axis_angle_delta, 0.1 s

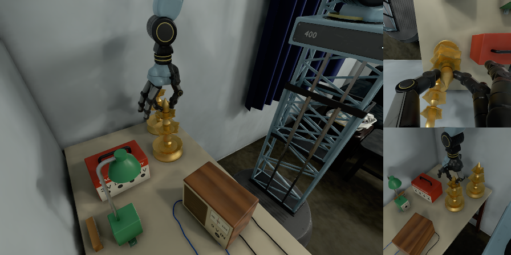R 524 -366 1023, 0 0 -100, 99 -11 0, 24, tips 0 -26 175, 30 94 176, 0 21 178, -30 94 177. Camera 862 205 1415, -51 -61 -61, -78 62 4

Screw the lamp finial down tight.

position: -0.2 -0.3 0.2; rotation: -0.01 0.00 -1.00 28.5; gripper: 1.0; thumb: 0.0 0.8 -0.3; index: 0.0 0.0 0.0; middle: 0.0 -1.5 -0.6; ring: 0.0 0.0 0.0
